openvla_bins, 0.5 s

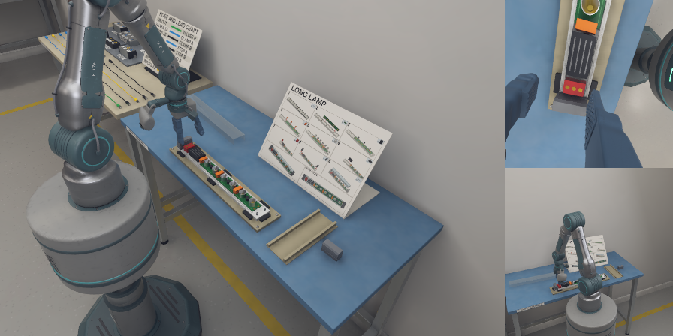R -257 -105 1325, -2 77 64, -81 36 -46, 67. Base. Camera 853, 1 -77 -64

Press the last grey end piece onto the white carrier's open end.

202 168 74 128 175 166 189 128 128 128
